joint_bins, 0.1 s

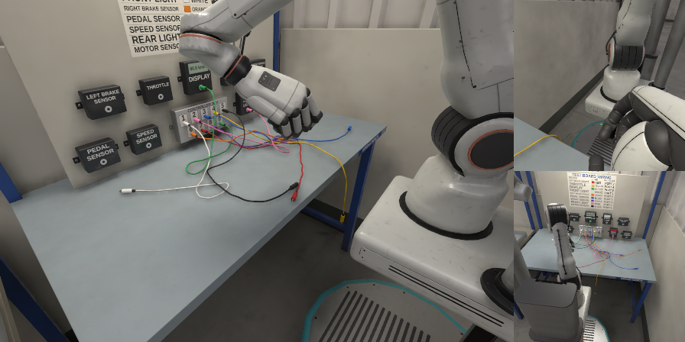R joints -27 17 102 -64 136 159, 415 66 185, 8 -52 -85, -99 -16 1, 11, tips 25 43 155, 25 90 157, 9 62 105, -14 57 93, -30 55 85. Torso joints 465. Base. Camera 86 584 422, 57 -64 -52, -76 -65 -2

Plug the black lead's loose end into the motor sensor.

128 129 129 130 125 131 21 128 128 128 128 128 128 128 128 128 128 128 128 128 128 128 121 128 128 128
